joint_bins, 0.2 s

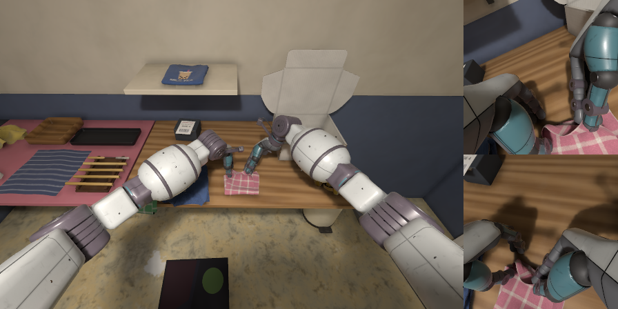R joints 67 23 -49 62 70 -78 41, 787 -73 834, -54 52 -66, 78 3 -62, 0, tips 21 49 154, 30 62 155, 5 61 155. L joints 64 22 -59 79 32 -64 52, 811 10 807, -10 -17 -98, -99 0 10, 38, tips 21 -29 153, 30 -87 155, 6 -87 154. Torso joints 523. Base. Head 0 43. Camera 165 0 1503, 73 0 -68, 0 -100 0

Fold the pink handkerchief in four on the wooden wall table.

128 128 128 128 128 128 128 0 128 128 128 128 128 128 128 128 128 128 128 128 129 128 127 129 58 128 124 128 128 132 128 128 131 128 128 128 128 128 128 128
